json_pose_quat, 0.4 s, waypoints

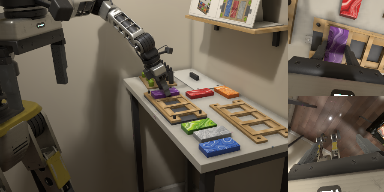R 348 -205 295, 0 0 -100, 0 -100 0, 110. L 343 473 41, 27 22 -94, 65 -76 0, 51. Base. Camera 701 -591 465, -36 86 -37, 93 37 -5
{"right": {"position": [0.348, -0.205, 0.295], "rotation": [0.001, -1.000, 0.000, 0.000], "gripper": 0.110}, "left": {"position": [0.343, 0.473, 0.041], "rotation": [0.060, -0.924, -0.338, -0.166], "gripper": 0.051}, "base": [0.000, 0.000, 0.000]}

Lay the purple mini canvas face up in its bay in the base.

{"left": {"position": [0.343, 0.473, 0.036], "gripper": 0.042}}
